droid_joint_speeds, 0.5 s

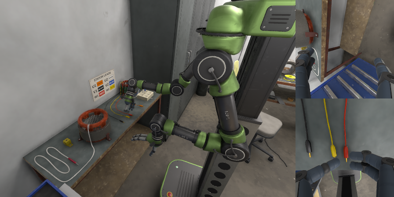R joints -7 22 72 40 -86 100, 604 -81 848, 1 1 -100, -5 -100 -2, 17, tips 0 -18 129, 12 17 131, -12 17 131. L joints 0 -32 129 0 -98 0, 350 221 869, 64 0 -77, -77 0 -64, 126, tips 0 75 145, 12 -74 147, -12 -74 147. Torso joints 676. Base. Camera 101 746 1578, 32 -78 -53, -92 -38 0

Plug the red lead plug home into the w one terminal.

[0.00, 0.04, -0.27, 0.02, 0.17, -0.13, 0.86, 0.000, 0.000, 0.000, 0.000, 0.000, 0.000, 0.000, 0.000, 0.000, 0.00, 0.00, 0.00, 0.00, 0.00, 0.00, 0.00, 0.000, 0.000, 0.000, 0.000, 0.000, 0.000, 0.000, 0.000, 0.000, 0.000, 0.000, 0.000, 0.000]
